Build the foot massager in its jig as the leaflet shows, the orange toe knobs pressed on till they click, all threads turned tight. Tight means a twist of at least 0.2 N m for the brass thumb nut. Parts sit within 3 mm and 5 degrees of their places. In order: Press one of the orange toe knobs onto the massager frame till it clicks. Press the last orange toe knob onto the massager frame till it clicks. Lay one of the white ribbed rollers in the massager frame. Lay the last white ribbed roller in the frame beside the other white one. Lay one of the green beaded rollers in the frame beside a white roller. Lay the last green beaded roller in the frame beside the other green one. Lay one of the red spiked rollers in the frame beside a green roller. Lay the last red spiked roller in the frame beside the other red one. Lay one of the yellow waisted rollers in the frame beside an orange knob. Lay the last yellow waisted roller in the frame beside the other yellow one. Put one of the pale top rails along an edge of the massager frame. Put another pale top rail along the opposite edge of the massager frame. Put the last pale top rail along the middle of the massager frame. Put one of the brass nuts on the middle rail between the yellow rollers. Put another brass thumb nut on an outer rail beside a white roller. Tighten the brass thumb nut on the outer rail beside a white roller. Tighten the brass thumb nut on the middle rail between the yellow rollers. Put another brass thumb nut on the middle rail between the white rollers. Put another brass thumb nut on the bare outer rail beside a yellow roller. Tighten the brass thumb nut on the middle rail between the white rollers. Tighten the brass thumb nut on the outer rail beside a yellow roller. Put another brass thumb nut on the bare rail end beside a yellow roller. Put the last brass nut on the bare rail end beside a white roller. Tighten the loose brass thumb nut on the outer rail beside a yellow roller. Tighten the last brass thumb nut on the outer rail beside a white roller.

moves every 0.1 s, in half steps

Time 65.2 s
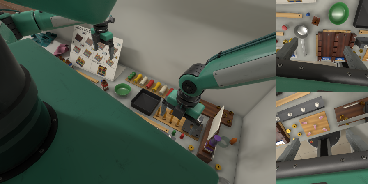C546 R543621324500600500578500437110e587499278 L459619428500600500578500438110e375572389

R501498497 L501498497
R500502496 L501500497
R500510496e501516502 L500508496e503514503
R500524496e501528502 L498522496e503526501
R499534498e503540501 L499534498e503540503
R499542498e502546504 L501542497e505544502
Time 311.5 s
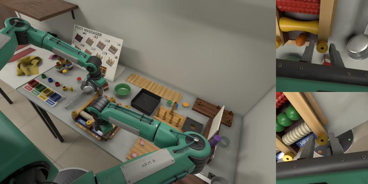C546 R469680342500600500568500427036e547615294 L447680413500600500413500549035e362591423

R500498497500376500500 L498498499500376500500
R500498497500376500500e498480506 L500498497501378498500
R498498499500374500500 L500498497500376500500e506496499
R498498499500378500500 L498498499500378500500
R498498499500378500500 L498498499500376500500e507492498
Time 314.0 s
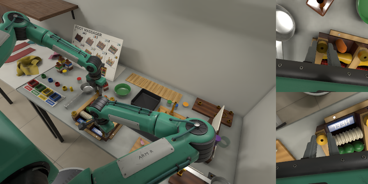C546 R469680342500600500436500577025e546601297 L447680413500600500584500446024e364585422

R498498499498624499500 L500498500500624500500
R498498499498626499500 L500498500502624501500e500514503
R498498499498624499500 L500498500502624501500e502508501
R498498499500622500500 L500498500502622501500
R498498499500622500500e501516496 L500498500502622501500e502510501
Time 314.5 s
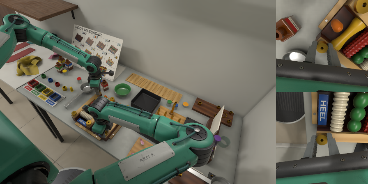C546 R469680342500600500531499595025e547606296 L447680413500600500498500400024e363588423

R498498499500622500500 L500498500502624501500
R498498499499622502500 L498498499502622501500e502506501
R498498499499624502500 L500498497500622500500
R498498499500624500500e501518496 L500498497500622500500e502508501
R498498499499624502500 L500498497501624498500
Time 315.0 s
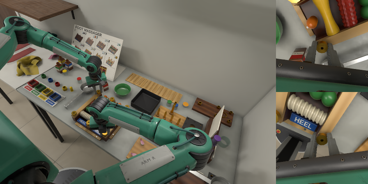C546 R469680342501600500600499501025e547611295 L447680413500600500405500468024e362590423

R498498499499622502500 L500498497501624498500e502508501
R498498499500622500500 L500498497500622500500
R498498499500624500500e501518496 L500498497500624500500e502508501
R498498499500622500500 L498498499500624500500
R498498499500614500500 L500498500501618498500e500502500
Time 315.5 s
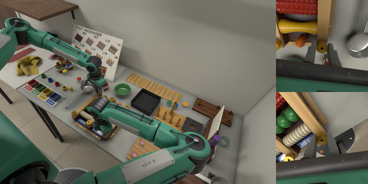C546 R469680342500600500547500412025e547616294 L447680413500600500429500570027e361592423

R498498499500578500500 L498498499500578500500
L498498499500532500500
R498498499500508500500
hold
hold
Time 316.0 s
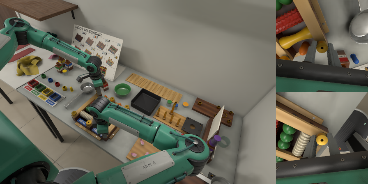C546 R469680342500600500515500401026e547618293 L447680413500600500457500590026e361592423

R498498499500546500500 L498498499500544500500
R498498499500584500500e501512496 L498498499500582500500
R498498499500566500500 L498498499500564500500
hold
R500500497500504500500
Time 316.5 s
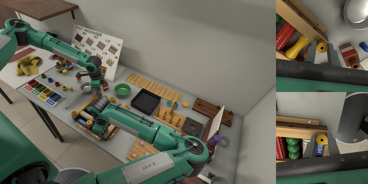C546 R469680342500600500475500403025e547620293 L447680413500600500494500600026e361593423

hold
R500500497500500500511 L498498499500504500511
hold
R498498499
R498496499 L500496497
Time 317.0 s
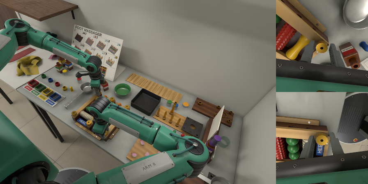C546 R469680342500600500474500403036e547620293 L447680413500600500496500600037e361593423

R498492499 L500492497
R500480497 L500478497
R500468497 L498464499
R500450500 L498448499500498500500e495472496
R504438501500500500508 L492438501500496500512
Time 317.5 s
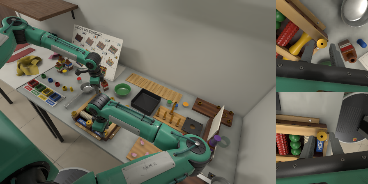C546 R469674342500600500474500403036e547617293 L447674413500600500495500600037e360589423

R526438506 L467438509500486500500
R554450513500500500512 L439448518500476500518
R584464524 L416458527500466500500e415482493
R603472529500500500511 L409466530500464500505e406482489
R605478529 L427476523502470501500e426490489
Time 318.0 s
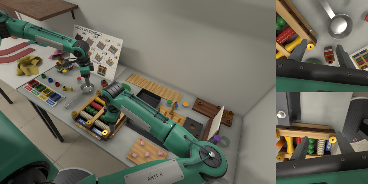C546 R486662347500600500474500403067e552609282 L431661418501600500473500596070e341583421

R594482527501500498503 L453486514502480501500
R570488521 L479492506
R542492511 L493496502
R520496504
hold
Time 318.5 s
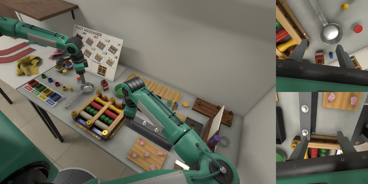C546 R502659351500600500474500403070e554607275 L425659421500600501465500594070e334583420

R498498499
hold
hold
hold
hold
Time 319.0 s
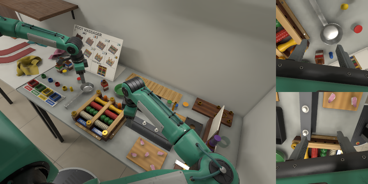C546 R502659351500600500474500403070e554607275 L425659421500600501465500594070e335583420

hold
hold
hold
hold
hold
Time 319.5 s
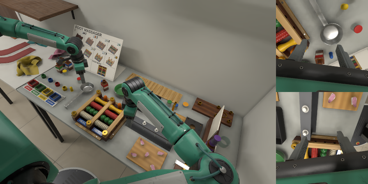C546 R502659351500600500474500403070e554607275 L425659421500600501465500594070e335583420

done
